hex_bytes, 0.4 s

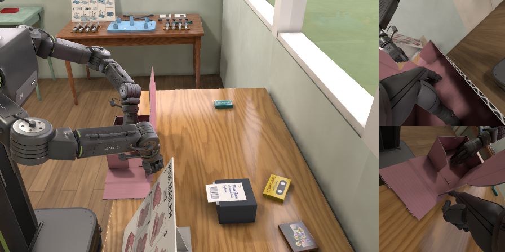R -124 731 836, 19 94 -28, -13 31 94, 0, tips 22 70 73, 21 119 84, 4 34 54, -9 32 49, -20 31 46. L -253 774 1125, 0 100 -2, -5 2 100, 81, tips 13 10 103, 18 -88 105, 3 -90 105, -10 -90 102, -23 -88 85. Base. Camera 1567, 0 53 85, 100 1 0

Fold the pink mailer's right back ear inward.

A199AB7BC67E88F97DFFF800800800800800800800800800800800800800800800800800800800800800000800800800800800800800800800800800800800800800800800800
